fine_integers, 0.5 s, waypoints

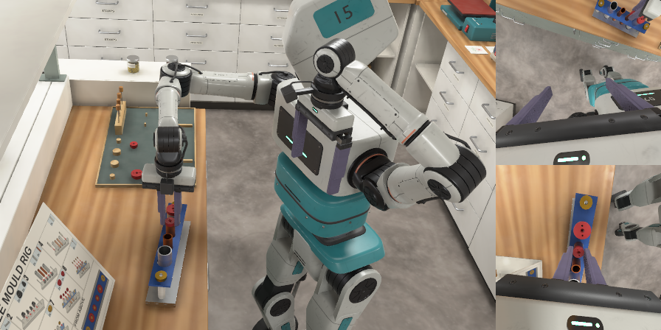R 464 -81 140, 0 0 -100, -86 51 0, 26. L 252 215 455, 0 0 -100, 0 -100 0, 128. Base. Camera 870 970 1169, -41 -69 -60, -88 47 7
46443,-8122,13965,15578,-27249,-13,2556,25217,21522,45459,31398,9,-2,12800,0,0,0

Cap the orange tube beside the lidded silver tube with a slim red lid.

46433,-8117,13885,15582,-27263,-19,3956,25211,21548,45444,31399,9,-1,12800,1,1,3
